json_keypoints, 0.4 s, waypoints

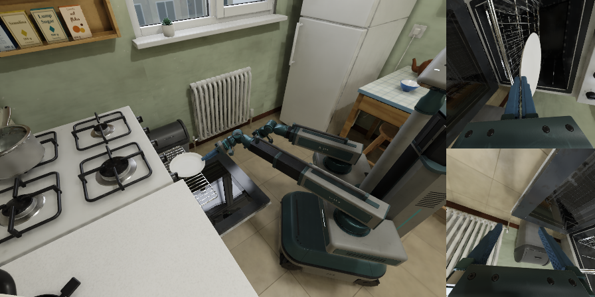R 564 -356 497, 53 -20 -82, 34 94 -1, 80. L 791 -56 597, 75 52 -40, 33 23 92, 3. Camera 493 714 1441, 17 -71 -68, -98 -21 -2
{"right": {"points": [500.2, -331.9, 596.0, 547.3, -402.6, 497.6, 581.2, -308.6, 497.0]}, "left": {"points": [700.6, -119.1, 645.5, 794.5, -53.5, 607.8, 786.9, -58.8, 586.8]}}

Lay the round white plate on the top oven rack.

{"right": {"points": [500.4, -332.0, 596.5, 547.3, -402.6, 497.9, 581.2, -308.5, 497.4]}, "left": {"points": [793.2, -21.1, 641.9, 886.2, 42.3, 599.1, 879.2, 37.3, 581.1]}}
